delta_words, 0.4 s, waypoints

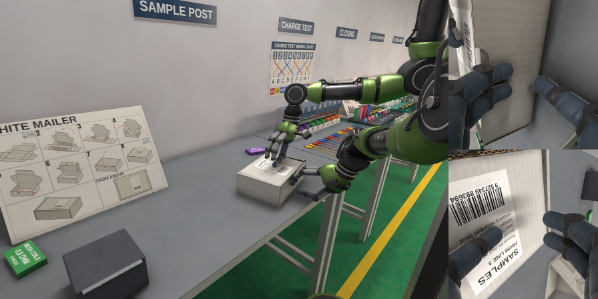R 165 324 736, -48 66 -58, -41 -75 -52, 39, tips 0 -29 145, 12 27 147, -12 27 147. L 239 392 675, -69 53 49, 43 85 -31, 19, tips 0 18 145, 12 -18 147, -12 -18 147. Base. Camera 432, 0 37 93, 100 0 0

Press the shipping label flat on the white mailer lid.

R right 13 down 5 near 9 tipnear 1 tipright 1 open 17t500484501i500500500m500500500 L left 1 up 1 away 1 open 5t500501500i500495501m500497501
